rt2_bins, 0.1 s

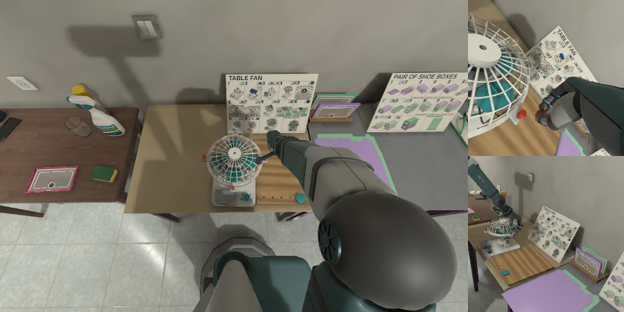R 93 576 207, 12 -3 -99, -9 100 -4, 7, tips 15 35 124, 21 59 125, 4 55 125. Base. Head 90 65. Camera -60 234 884, 0 42 -91, 100 0 0

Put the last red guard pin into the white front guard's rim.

0 113 141 135 127 130 135 255 128 128 128 128 127 127 128 128 128 128 128 128 128 128
